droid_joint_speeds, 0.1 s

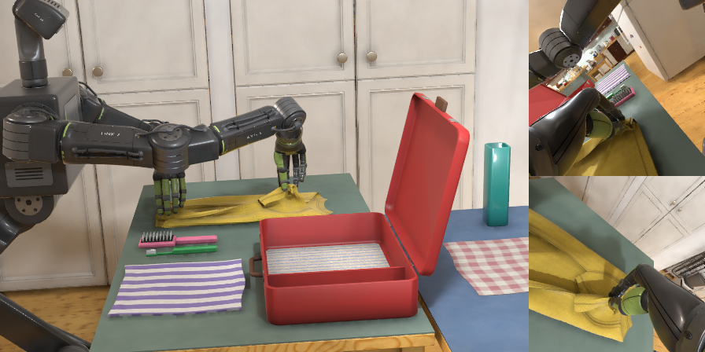R joints 82 8 -63 39 95 -81 -61, 612 -30 78, 0 -3 -100, 4 100 -3, 0, tips 16 39 125, 22 51 126, 8 50 126, -13 47 122, -28 49 109. L joints 53 33 -69 124 73 -47 -11, 313 -71 43, 0 -37 -93, -1 93 -37, 0, tips 15 -40 125, 22 -52 126, 5 -51 125, -12 -47 122, -28 -49 109. Torso joints 280. Base. Camera 514 -2010 672, 2 96 -28, 100 -4 -5

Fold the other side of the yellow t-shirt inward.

[0.01, -0.26, -0.07, -0.28, -0.09, 0.04, -0.09, 1.00, 0.000, 0.000, 0.000, 0.000, 0.000, 0.000, 0.000, 0.000, 0.000, 0.000, 0.000, 0.000, 0.000, 0.000, 0.000, -0.18, 0.17, 0.05, -0.01, 0.18, 0.28, -0.33, 1.00, 0.000, 0.000, 0.000, 0.000, 0.000, 0.000, 0.000, 0.000, 0.000, 0.000, 0.000, 0.000, 0.000, 0.000, 0.000, 0.000, 0.000, 0.000, 0.00]
